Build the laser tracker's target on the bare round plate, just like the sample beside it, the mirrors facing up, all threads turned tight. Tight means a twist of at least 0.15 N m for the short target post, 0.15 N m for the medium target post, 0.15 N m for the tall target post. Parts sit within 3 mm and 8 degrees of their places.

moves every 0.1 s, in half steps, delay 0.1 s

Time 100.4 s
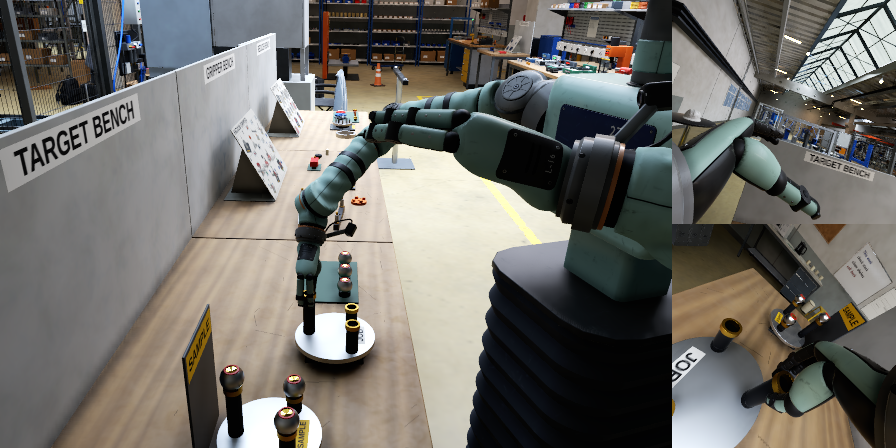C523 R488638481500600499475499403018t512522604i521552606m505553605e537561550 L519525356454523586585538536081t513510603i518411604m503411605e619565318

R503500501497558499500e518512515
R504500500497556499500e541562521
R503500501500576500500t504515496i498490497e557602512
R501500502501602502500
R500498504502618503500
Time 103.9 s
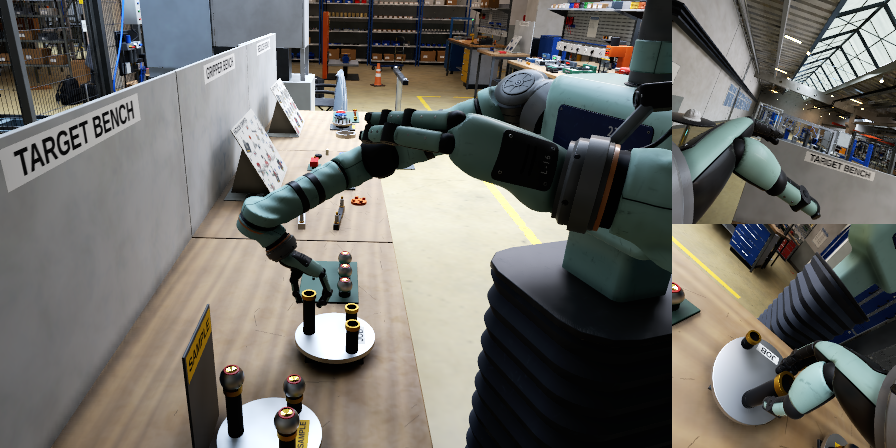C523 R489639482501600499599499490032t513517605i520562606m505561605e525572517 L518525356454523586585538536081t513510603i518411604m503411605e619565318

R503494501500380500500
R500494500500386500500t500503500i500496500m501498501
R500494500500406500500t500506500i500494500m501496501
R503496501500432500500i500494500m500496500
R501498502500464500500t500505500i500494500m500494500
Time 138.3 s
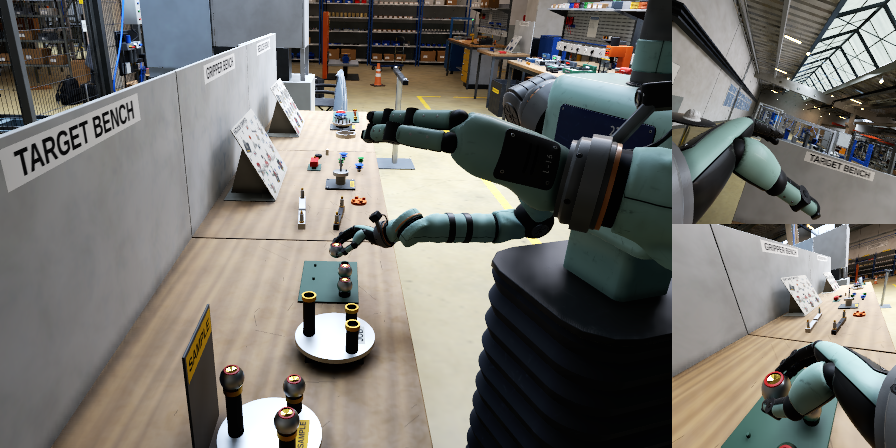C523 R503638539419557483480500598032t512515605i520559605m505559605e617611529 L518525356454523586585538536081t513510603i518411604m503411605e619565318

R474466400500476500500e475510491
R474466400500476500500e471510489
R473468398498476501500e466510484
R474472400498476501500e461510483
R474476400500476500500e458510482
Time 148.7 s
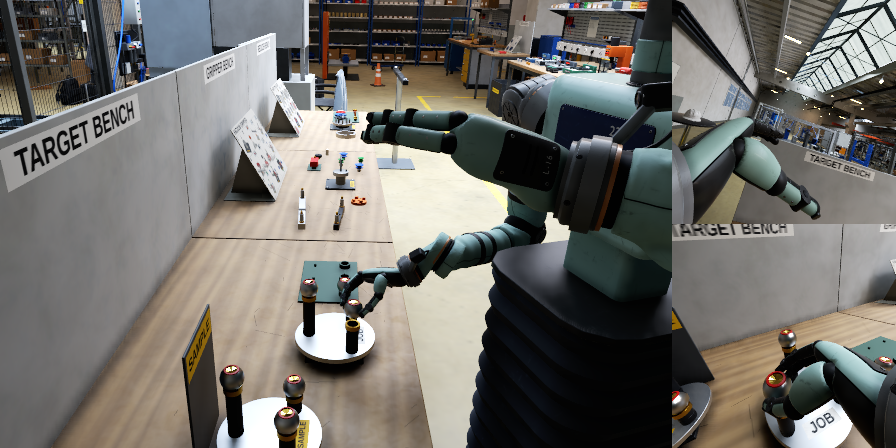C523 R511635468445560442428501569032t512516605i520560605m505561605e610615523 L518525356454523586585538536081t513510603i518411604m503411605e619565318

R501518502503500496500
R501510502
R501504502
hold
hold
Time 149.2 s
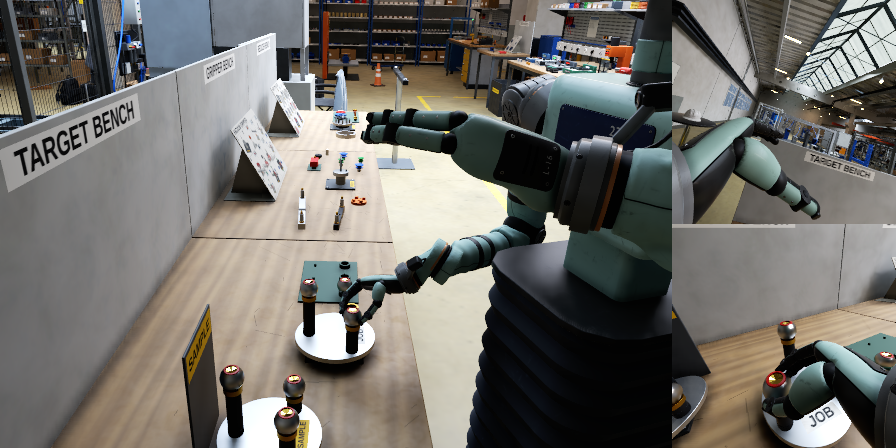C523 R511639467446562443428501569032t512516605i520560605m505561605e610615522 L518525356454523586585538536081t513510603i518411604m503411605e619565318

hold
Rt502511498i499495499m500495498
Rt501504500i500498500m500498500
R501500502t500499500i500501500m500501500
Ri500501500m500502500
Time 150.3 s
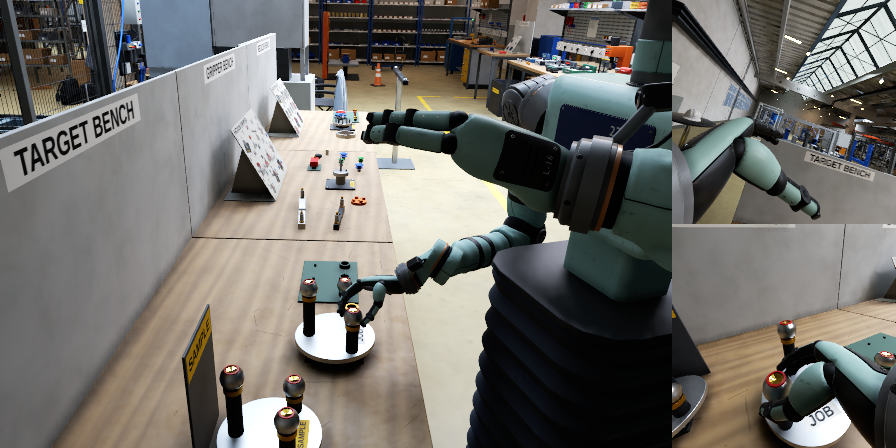C523 R511639467446562443428501569046t513510605i520567605m506568605e610615522 L518525356454523586585538536081t513510603i518411604m503411605e619565318

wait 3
R502496503
R504492507
R514478517
R523468529t500499500i500502500m500501500e519490526
R523470546498504501500e526486534
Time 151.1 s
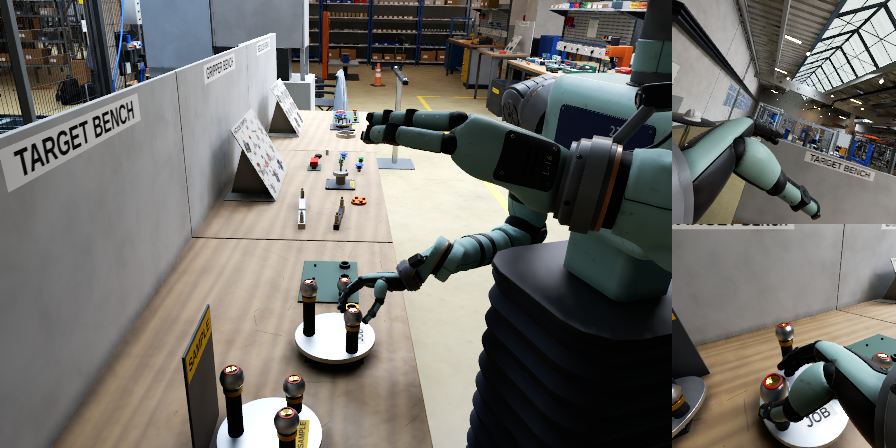C523 R512637469446562443428501569048t513509605i520569605m506570605e611615523 L518525356454523586585538536081t513510603i518411604m503411605e619565318

R520480569500510500500e534482536
R517492593500518500500e543476533
R517502609501524502500e550472529
R517508617501528502500e549472523
R513514619501530502500e544476517
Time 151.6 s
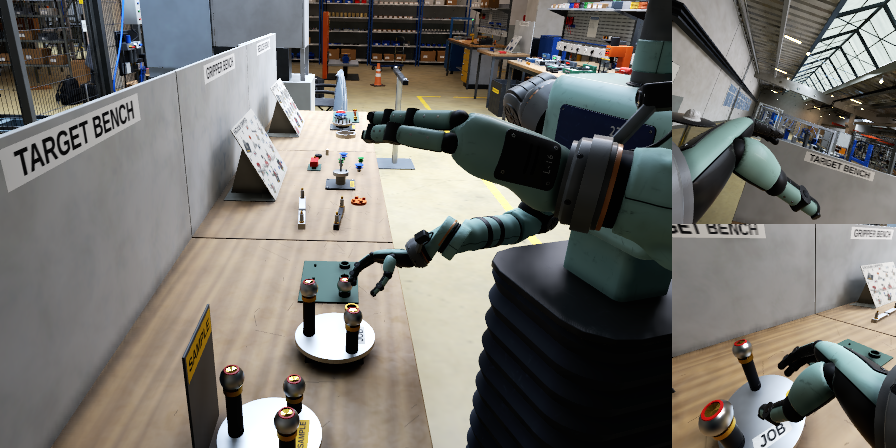C523 R517633487441562448435501576050t513508605i520571605m506571605e622609533 L518525356454523586585538536081t513510603i518411604m503411605e619565318

R513518619501530502500e536480512
R512522617501530502500e529482507
R508528614502530499500e520488503
R506530606502528499500e511494499
R502530581501520502500
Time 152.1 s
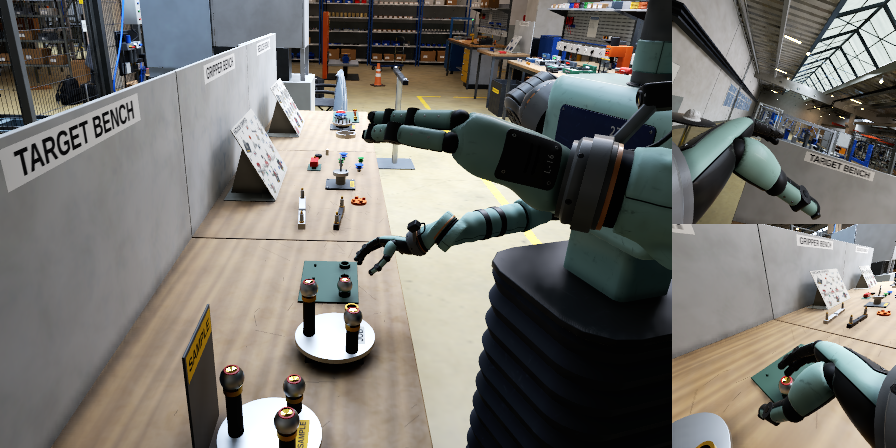C523 R520639523428562468460501592050t513508605i520571605m506571605e631603537 L518525356454523586585538536081t513510603i518411604m503411605e619565318

R498528554500510500500
R499516528
hold
hold
R500498500
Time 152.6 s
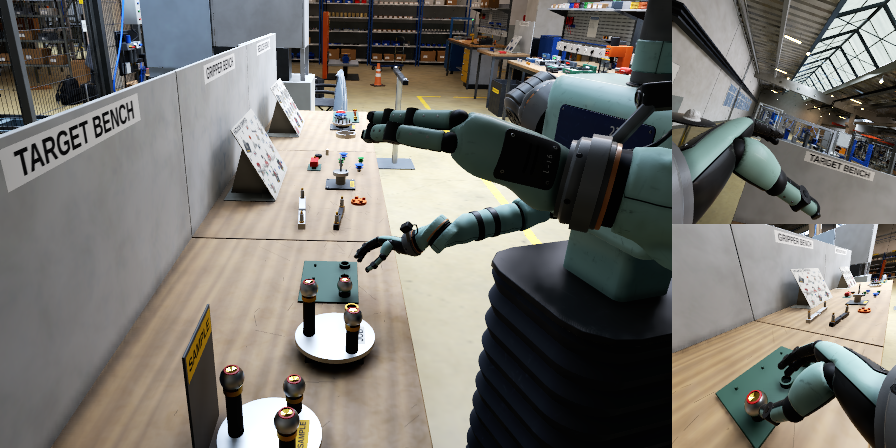C523 R520645536425562475468501595050t513508605i520571605m506571605e631602538 L518525356454523586585538536081t513510603i518411604m503411605e619565318

hold
hold
hold
R497500499
hold
R500498500
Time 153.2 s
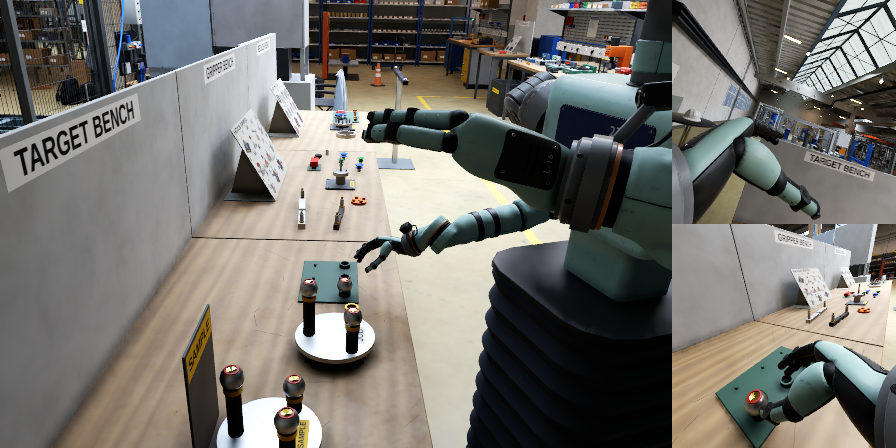C523 R520645536425562475469500595050t513508605i520571605m506571605e631603537 L518525356454523586585538536081t513510603i518411604m503411605e619565318

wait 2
R487520498
R472542495e466524484
R461548492e456528483
R459546488t500502500i500497500m500497500e454526482
R466534489t500504500i500495500m500495500e462520485
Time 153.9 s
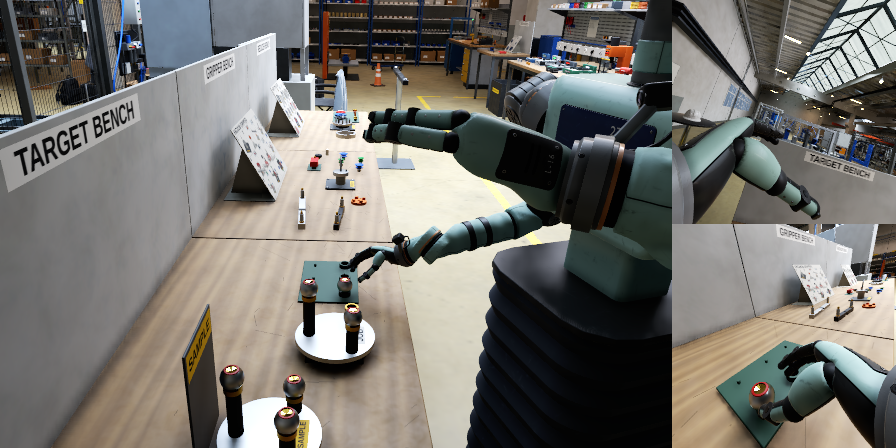C523 R515653534425562475469500595050t513508605i520571605m506571605e624607535 L518525356454523586585538536081t513510603i518411604m503411605e619565318

R476518493m500495500e474512489
R489508497t500504500i500495500m500495500e485506494
Rt500504500i500495500m500495500e497502499
Rt500504500i500495500m500495500
Rt500504500i500495500m500495500
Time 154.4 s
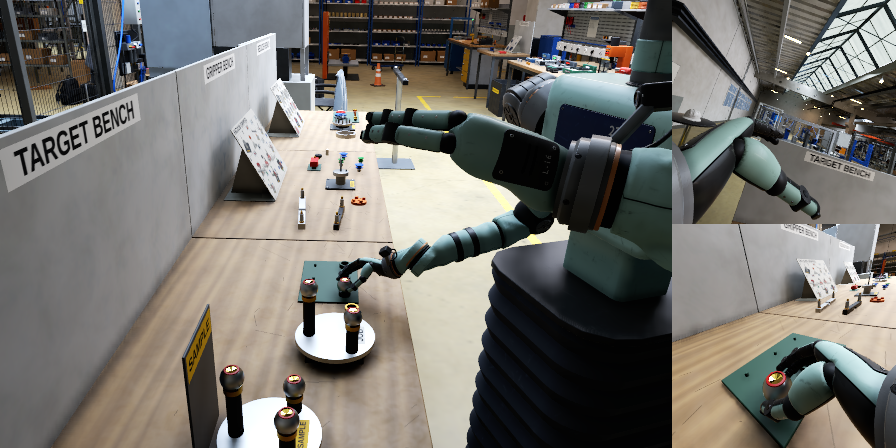C523 R509658532425562475469500595039t513513605i520564605m505564605e618610532 L518525356454523586585538536081t513510603i518411604m503411605e619565318

Rt500505500i500495500m500495500
Rt500501500i500499500m500499500
Rt500506499i499498500m500497499
Rt501512498i499496499m500495498
R500496500t501515497i499493499m500493498
R502482499i499493498
R502468495t501515497i499492498m500491497
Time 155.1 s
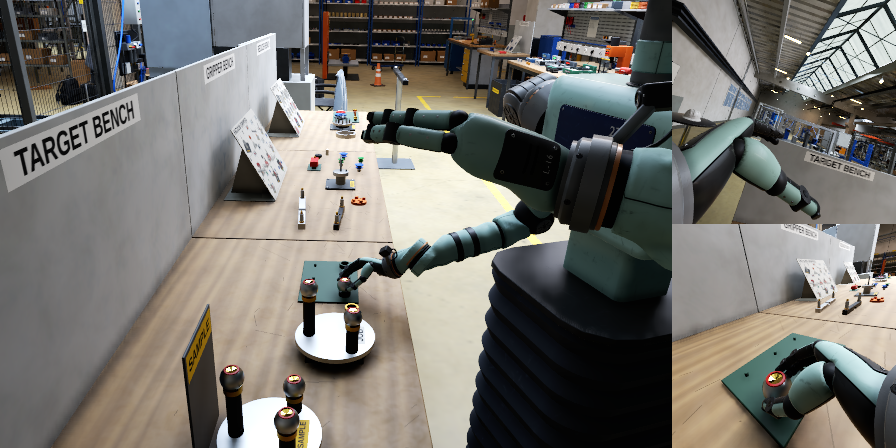C523 R509658532426562475469500595032t513516605i520560606m506561606e618610532 L518525356454523586585538536081t513510603i518411604m503411605e619565318

R502458478501496502500e508494507
R504452457501492502500e509496504
R505450435500490500500e508500493
R506454419500486500500e505504484
R505460410500484500500e502506478
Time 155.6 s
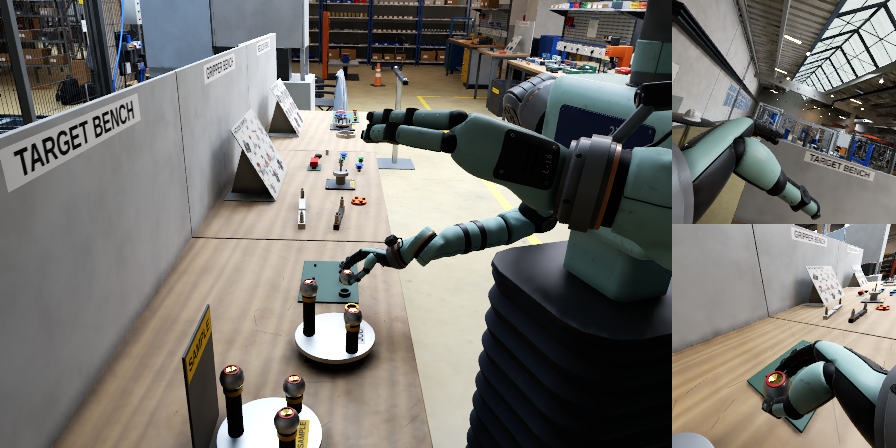C523 R510648523427562472464500593032t512516605i520560605m506560605e621609532 L518525356454523586585538536081t513510603i518411604m503411605e619565318

R507466409500486500500e497510474
R505476417498488501500e497510474
R503488432498488501500e493510479
R505500451500492500500e490504494
R504508470500496500500e486502508
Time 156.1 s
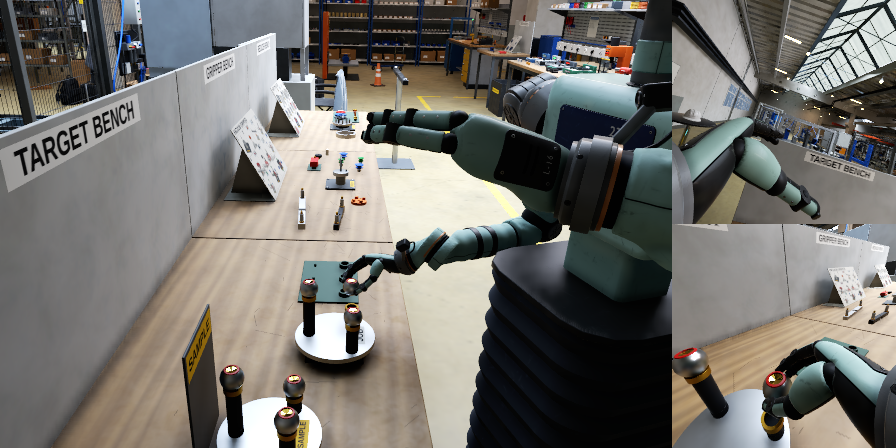C523 R511641498431562463452500588032t512516605i520560605m506560605e620612525 L518525356454523586585538536081t513510603i518411604m503411605e619565318

R502506487
hold
hold
hold
hold
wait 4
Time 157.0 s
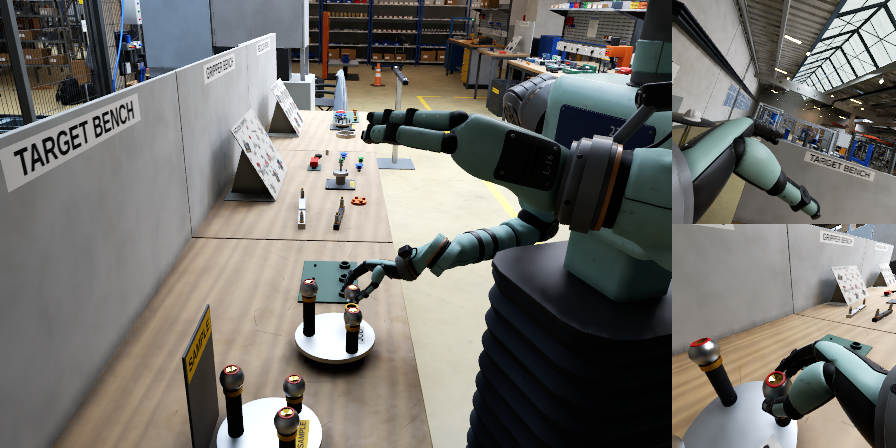C523 R512642495432562462451500587032t512516605i520560605m506560605e618612526 L518525356454523586585538536081t513510603i518411604m503411605e619565318

R501508502496500497500
R501518502495500496500
R501518502t503515497m499492498
R501512502
hold
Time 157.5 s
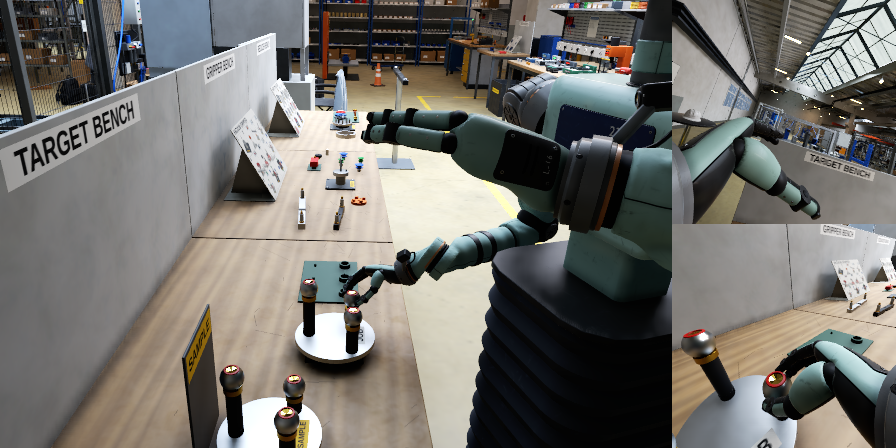C523 R512646495433563461451502587032t513516605i520560605m505560605e618612526 L518525356454523586585538536081t513510603i518411604m503411605e619565318

hold
R501498502
hold
Rt500512498i500495499m500494498
Rt500504500i500498500m500498500
Rt500499500i500501500m500501500
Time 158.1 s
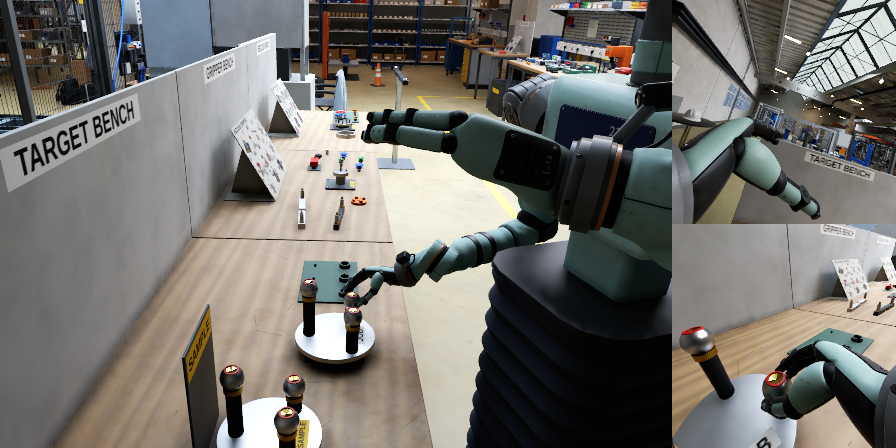C523 R512647495433563461451502587032t513515605i520560605m505560605e618613526 L518525356454523586585538536081t513510603i518411604m503411605e619565318

Rt500499500i500501500m500501500
Rt501498500i500502500m500502500
Rt501498500i500503500m500502500
Rt500495500i500506500m500507500
Ri500507500m500507500
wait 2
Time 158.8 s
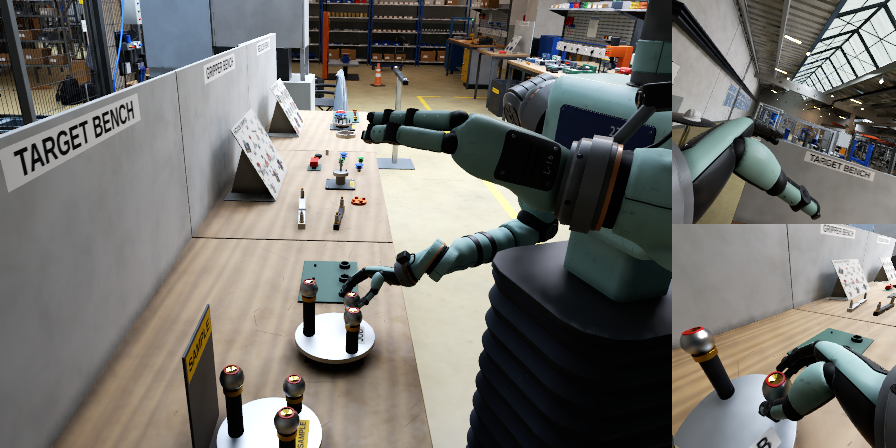C523 R512646495433563461451502587044t513510605i520566605m505567606e618613526 L518525356454523586585538536081t513510603i518411604m503411605e619565318

hold
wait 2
R504496503
R507492505
R515482510
R524468519e522486522
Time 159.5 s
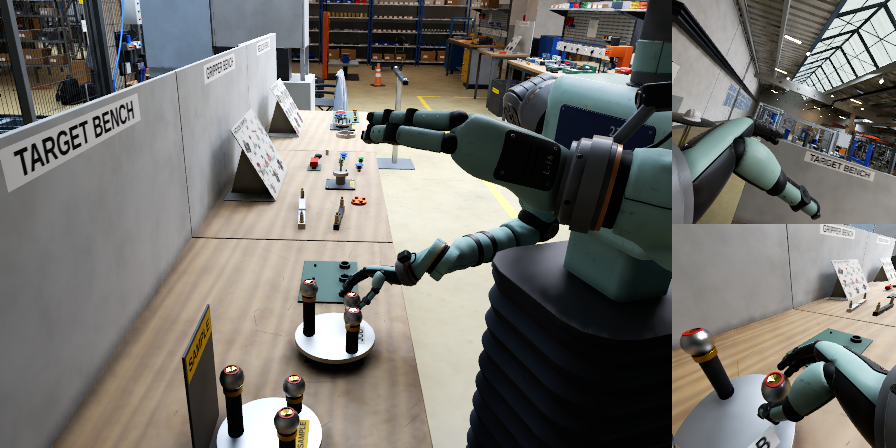C523 R512646495433563461451502587048t513509605i520569605m505569606e619612526 L518525356454523586585538536081t513510603i518411604m503411605e619565318

R527460533
R526458547
R526458568
R525460587e531450572
R522462593
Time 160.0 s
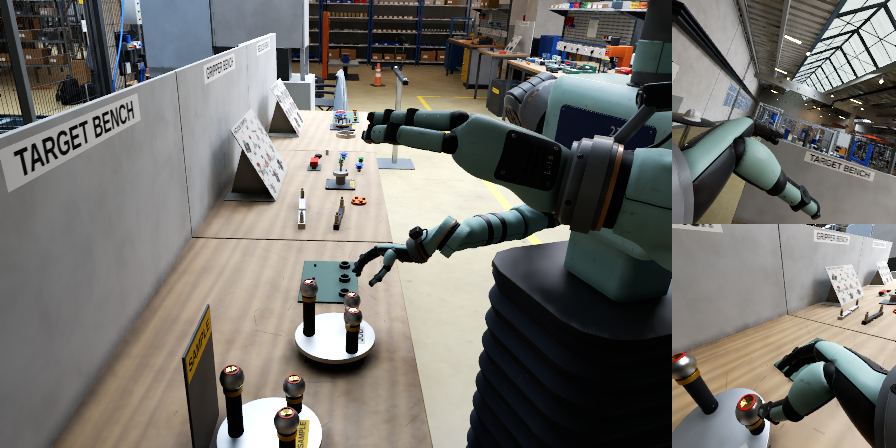C523 R519637504433563461451503587048t513509605i520569605m505569606e627606535 L518525356454523586585538536081t513510603i518411604m503411605e619565318

R519466588
R515472569500500500500
R511480544
R505488522
hold
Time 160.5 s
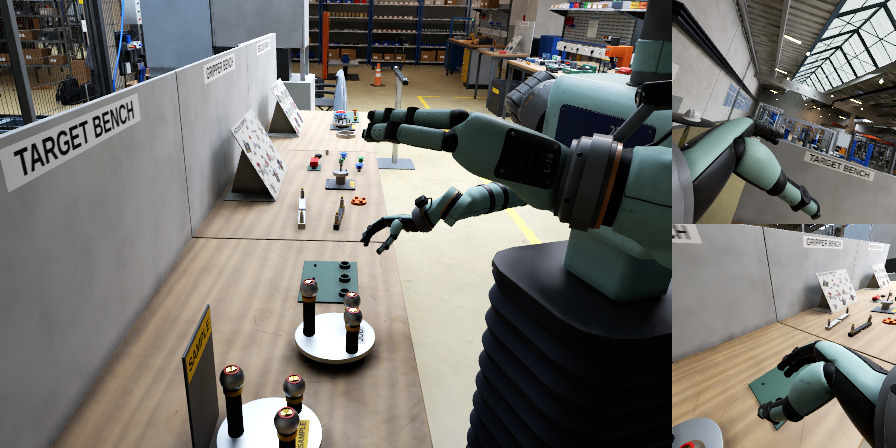C523 R524628527433563460451503587048t513509605i520569605m505569606e633592551 L518525356454523586585538536081t513510603i518411604m503411605e619565318

hold
hold
hold
hold
hold
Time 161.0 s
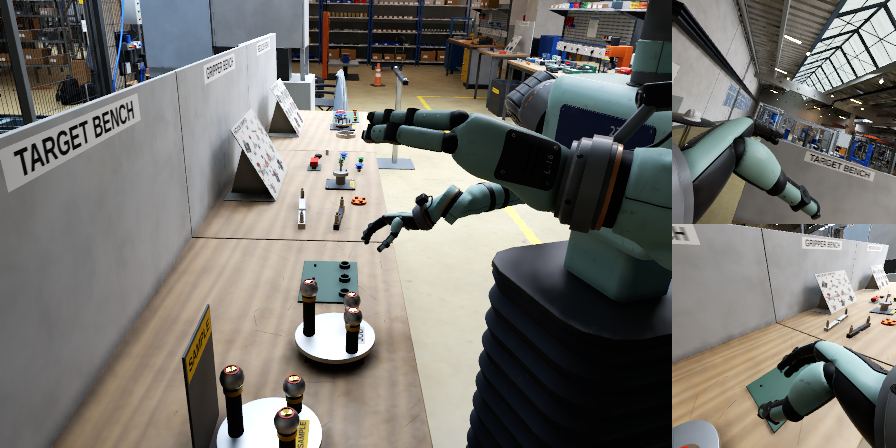C523 R524628527433563460451503587048t513509605i520569605m505569606e633591551 L518525356454523586585538536081t513510603i518411604m503411605e619565318

hold
hold
hold
hold
hold
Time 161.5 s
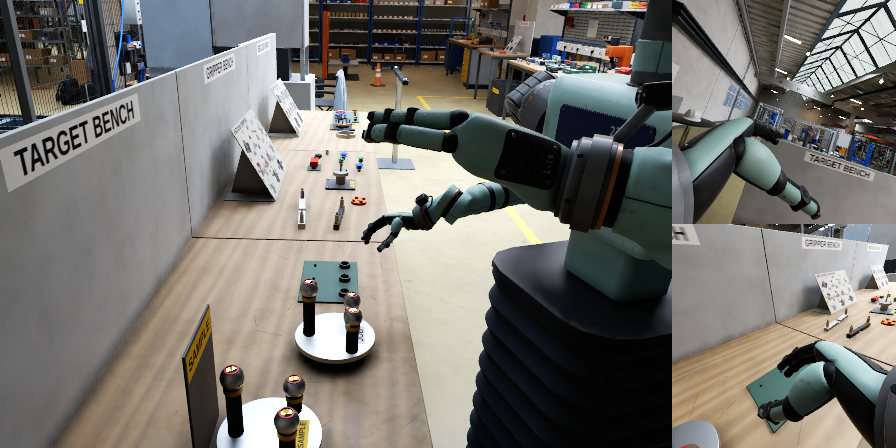C523 R525628527433563460451503587048t513509605i520569605m505569606e633591551 L518525356454523586585538536081t513510603i518411604m503411605e619565318

done
